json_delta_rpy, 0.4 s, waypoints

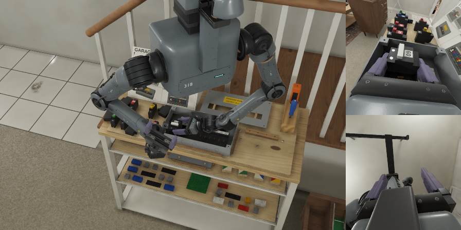R 240 -246 565, 38 0 92, 73 62 -30, 94. L -180 -11 67, -60 -68 -41, -75 66 0, 76. Base. Camera 1128 -541 1625, -65 25 -72, 38 92 -3

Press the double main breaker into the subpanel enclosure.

{"right": {"position": {"x": 0.0, "y": -0.1, "z": -0.1}}, "left": {"position": {"x": -1.2, "y": -0.7, "z": -8.7}, "rotation": {"roll": 1.4, "pitch": -1.3, "yaw": 0.0}, "grip": 0.70}, "base": {"forward": 0.0, "left": -0.1, "turn_left": 0.0}}
